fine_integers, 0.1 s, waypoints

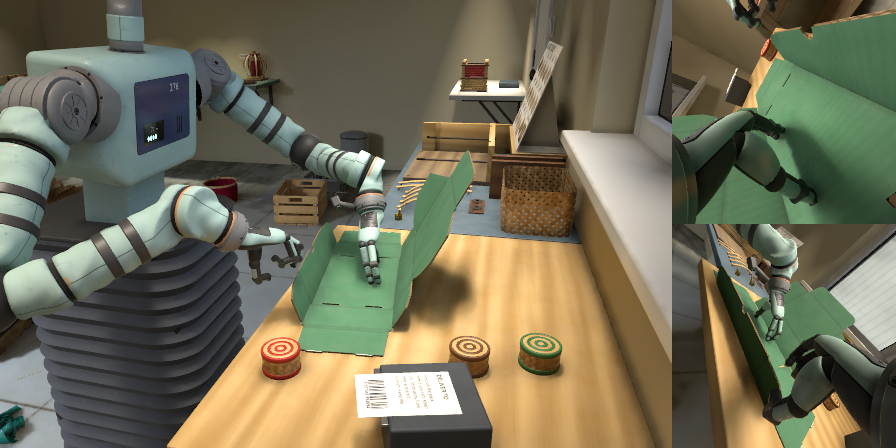R 387 -157 878, 22 18 -96, 73 62 28, 23, tips 13 14 91, 14 63 92, 5 37 62. L 508 32 813, 21 1 -98, -14 99 -2, 81, tips 12 9 103, 18 -86 105, 4 -86 105. Base. Camera 702 -930 1279, -25 90 -35, 96 26 -2
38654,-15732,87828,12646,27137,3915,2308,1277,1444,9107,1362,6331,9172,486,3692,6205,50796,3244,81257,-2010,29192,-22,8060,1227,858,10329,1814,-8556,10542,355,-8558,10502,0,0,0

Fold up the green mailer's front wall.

38753,-16296,87731,12531,27305,3894,2369,1248,1412,9087,1357,6345,9176,488,3693,6216,50759,3476,80153,-2217,29225,0,6664,1905,248,10393,1924,-7661,10779,368,-8594,10502,-27,4,-1
